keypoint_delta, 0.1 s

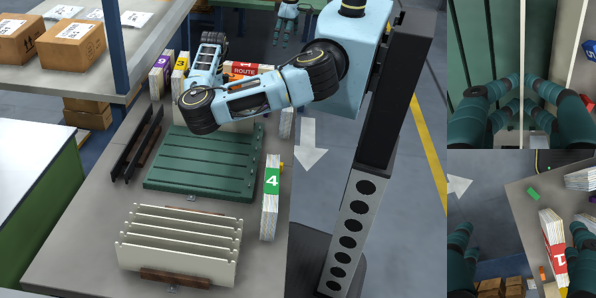R 248 629 1466, 0 100 0, -42 0 -91, 112, tips 19 -66 131, 19 66 131, -19 66 131, -19 -66 131. L -17 728 1123, 0 100 -1, 17 1 98, 0, tips 18 8 130, 19 -7 131, -19 -7 131, -19 8 131. Base. Camera 811, 2 62 78, 100 -2 0

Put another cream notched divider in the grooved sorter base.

R500500500500500500500500500i500500500m500500500 L500512500t500487493i500522487m500520489r500479488 B500500500
